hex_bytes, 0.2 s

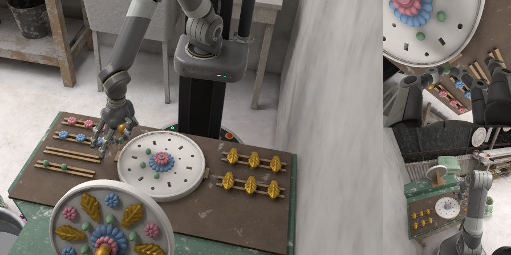R -210 1098 1038, -1 100 0, -80 -1 -61, 14, tips 0 -21 176, 30 94 176, 0 17 178, -30 96 176. Camera 1959, 3 70 71, 100 -4 0

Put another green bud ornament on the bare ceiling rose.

98B59F7FC8037FCA03FFD800800800800800800800800800800800800
